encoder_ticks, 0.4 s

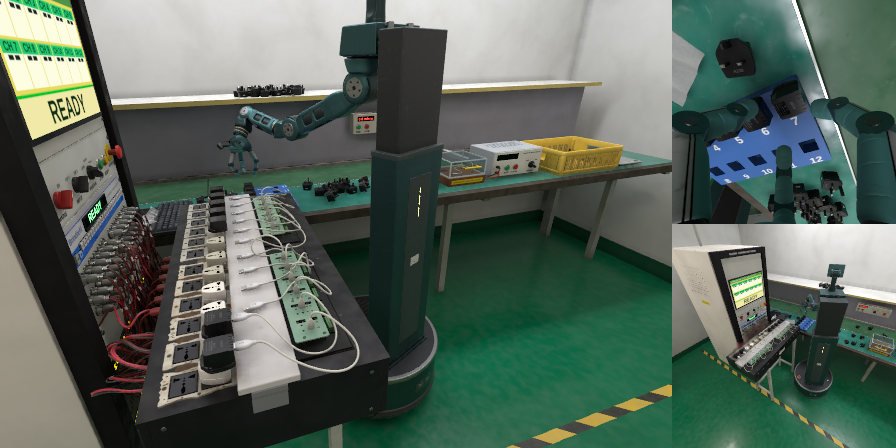R joints -13 57 47 42 -103 106, 600 195 110, -10 0 -100, 16 -99 -1, 60, tips 0 -38 152, 33 19 152, -33 19 153. Torso joints 590. Base. Camera -794 922 540, 68 -61 -41, -68 -74 -2
1902,2698,2586,2528,878,3250,60,0,-38,152,33,19,152,-33,19,153,590,0,0,2048

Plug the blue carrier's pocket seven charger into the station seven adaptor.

1920,2629,2681,2539,902,3280,60,0,-38,153,33,19,153,-33,20,153,590,0,0,2048
